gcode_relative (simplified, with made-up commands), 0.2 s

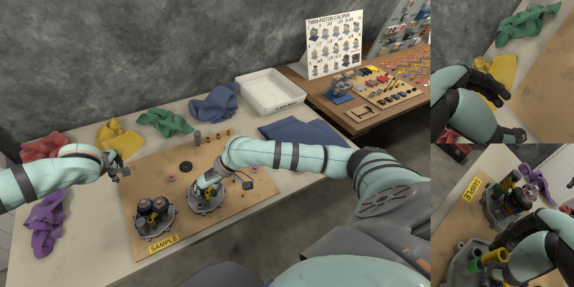R 361 -180 91, 0 0 -100, 30 95 0, 11, tips 13 26 104, 20 49 105, 6 50 105. L 520 36 160, 0 0 -100, -96 27 0, 38, tips 12 -14 104, 20 -64 105, 5 -64 105. Base. Camera 77 -40 689, 57 -33 -75, -49 -87 1

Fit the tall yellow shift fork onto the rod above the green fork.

T1 G91 G1 X0.0 Y0.1 Z-3.5 A0.0 B0.0 C0.0 S0.0
